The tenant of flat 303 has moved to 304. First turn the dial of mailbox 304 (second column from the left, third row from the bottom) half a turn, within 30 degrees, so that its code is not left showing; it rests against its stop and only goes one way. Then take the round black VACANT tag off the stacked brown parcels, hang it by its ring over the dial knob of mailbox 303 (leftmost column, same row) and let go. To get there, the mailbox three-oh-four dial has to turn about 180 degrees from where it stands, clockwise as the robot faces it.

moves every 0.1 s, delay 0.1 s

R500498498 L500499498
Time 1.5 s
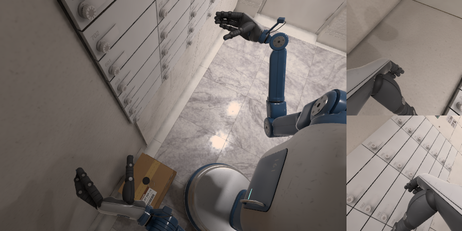C567 R565659440401504488488505599136t521485675i530648677m506649678r482650673l460647646e646728332 L448659270462505592587536534136t521515675i530352677m506351678r482350673l460353646e564730161

R500499497503500500500t500503501i500497501m500496500r500496500l500497501
R499501496507500500500t500507501i500493501m500493500r500493500l500495503
R496505494511501500500t500510501i500490501m500490500r500490500l500493504
R493508491515501501500t500511500i500490500m500489500r500490500e496505481
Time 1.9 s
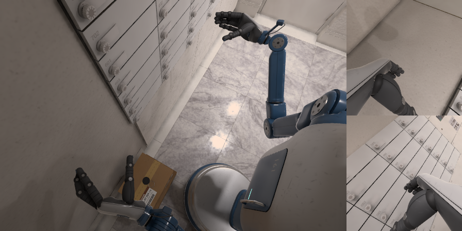C567 R564660439401505488488498599132t521490677i530642678m506644678r482644673l460644648e646728331 L448659270462505592587536534136t521515675i530352677m506351678r482350673l460353646e564730161

R491510489518501500500t500510500i500490500m500489500r500489500l501494503e512502480
R490511489519502500500t500510500i500490500m500489500r500489500l501494503e526498482
R489511490519502500500t500510500i500490500m500489500r500489500l500492503e530496486
R488512490518503500500t500511500i500490500m500489500r500490500l500491503e521497488
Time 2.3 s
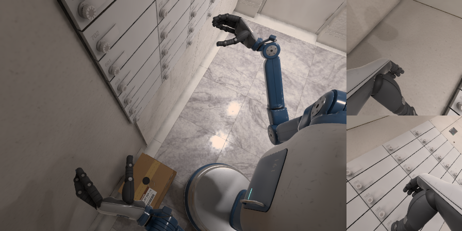C567 R560665435401508492490471595106t521503677i530629678m506630678r482630673l461635652e651729323 L448659270462505592587536534136t521515675i530352677m506351678r482350673l460353646e564730161

R486513489518503499500t500511500i500489500m500489500r500490500l500493503e512499489
R485513489518502499500t500511500i500489500m500489500r500489500l500492502e510499492
R485512490518502499500t500510500i500489500m500489500r500489500l500491501e509498495
R486511491518503498500t500510500i500489500m500489500r500489500l500490500e503499495
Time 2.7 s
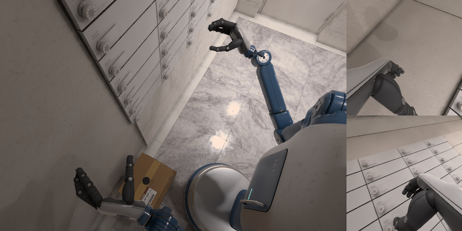C567 R554671432401511498492446584078t521516677i530616678m506616678r482617673l461624655e658728318 L448659270462505592587536534136t521515675i530352677m506351678r482350673l460353646e564730161

R486512490518503497500t500510500i500495500m500495500r500495500l500490499e497501495
R485511490518502497500t500502500i500495500m500495500r500495500l500490500e488505495
R485511492518502497500t500502500r500497500l500496500e475508492
R485510492518502497500t500499500i500499500m500499500r500497500l500497500
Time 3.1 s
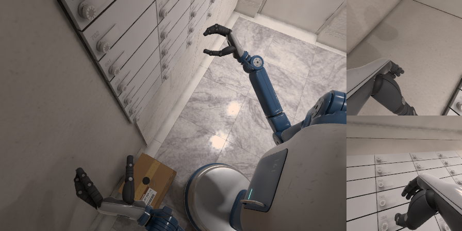C567 R547677429401515507493425566061t521525677i530607678m506607678r482608673l461611655e657728315 L448659270462505592587536534136t521515675i530352677m506351678r482350673l460353646e564730161

R485509492518502496500t500507499i500496499m500499499
R485509492518502496500t500501500i500499500m500499500e475506495
R486509493518502496500t500501500i500499500m500499500e489502501
R487510493518502495500t500505500i500497500m500498500e491501503
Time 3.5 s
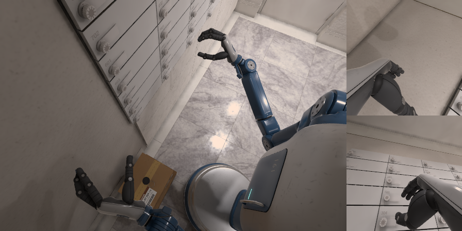C567 R540682426403517516491410543056t521528676i530604678m506605678r482606673l461609655e643732311 L448659270462505592587536534136t521515675i530352677m506351678r482350673l460353646e564730161

R487508494518501495500t500501500i500501500m500500501e493500504 L502499499
R487508494518501495500i500501500m500501500e503499509
R487508495518501495500t500497500m500501500e512497513
R488509495517502495500e516496515
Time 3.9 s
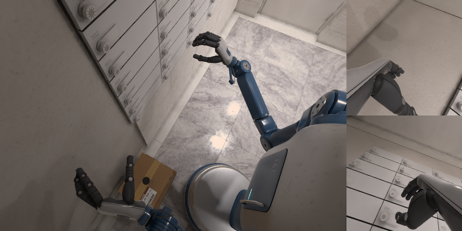C567 R534686424405519524485403517055t521529676i530605678m506605678r482606673l461609655e641732312 L448659270462505592587536534136t521515675i530352677m506351678r482350673l460353646e564730161

R488507495518502496500e516495516
R488507495518501495500e512496516
R488507495518501495500e509496516
R489506496518501495500e508496516
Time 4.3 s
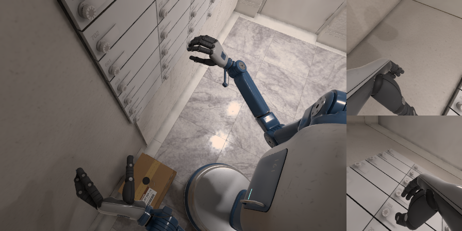C567 R529690423407518532478403491056t521528676i530605678m506605678r482606673l461609655e647730318 L448659270462505592587536534136t521515675i530352677m506351678r482350673l460353646e564730161

R489506496517501494500e502497513
R489506496517501494500e496499510
R489506496518501495500e493500508
R490505497518501495500
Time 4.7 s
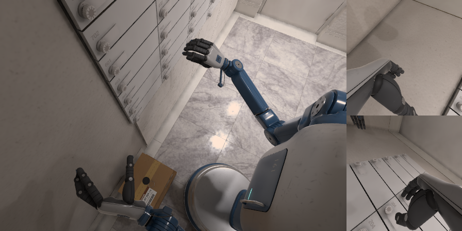C567 R524693422409516539470411466056t521528676i530605678m506605678r482606673l461609655e647730323 L448659270462505592587536534136t521515675i530352677m506351678r482350673l460353646e564730161

R490504497517500495500
R490505497517500494500
R490505498518501494500e489500506
R491504498518501495500
